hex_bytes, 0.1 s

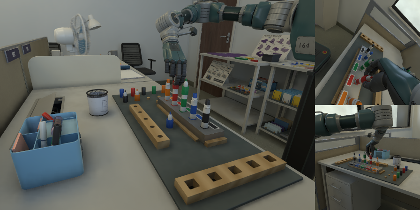R 76 167 681, -1 100 6, 25 6 -97, 15, tips 11 33 126, 22 62 124, 3 64 123, -10 40 66, -21 39 59. Base. Camera 304, 1 36 93, 100 -3 0

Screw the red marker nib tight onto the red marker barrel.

800800800800800800DA27F37BF80D7FF81B80D7FE82680D800800800800800800800800800
